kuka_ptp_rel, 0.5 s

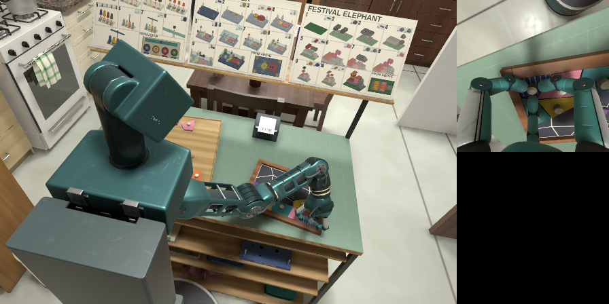R joints 52 49 58 -41 -101 -102, 363 -471 20, 0 0 -100, 77 64 0, 22, tips 0 -19 136, 16 9 136, -18 10 135. Torso joints 593. Base. Camera -291 -212 965, 70 9 -71, 20 -98 8

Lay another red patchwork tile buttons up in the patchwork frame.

PTP_REL {A1 -6.75, A2 1.19, A3 6.21, A4 -1.76, A5 -10.09, A6 16.09}
GRIP(28.9)
SET_thumb({thumb_x 0.0, thumb_y -2.2, thumb_z 0.4})
SET_index({index_x 1.5, index_y 1.3, index_z 0.0})
